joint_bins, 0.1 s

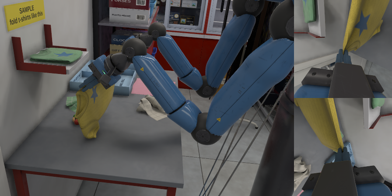R joints 0 10 130 -7 -91 -84, 579 -245 1085, 75 -13 -66, 65 -10 76, 5. L joints -18 19 116 -7 -86 -84, 629 61 1083, 75 -12 -65, -65 11 -76, 5. Torso joints 701. Base. Camera 367 850 1443, 6 -90 -43, -99 -9 7

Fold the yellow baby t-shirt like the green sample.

126 123 130 127 129 130 18 128 125 130 128 128 128 18 128 128 128 128
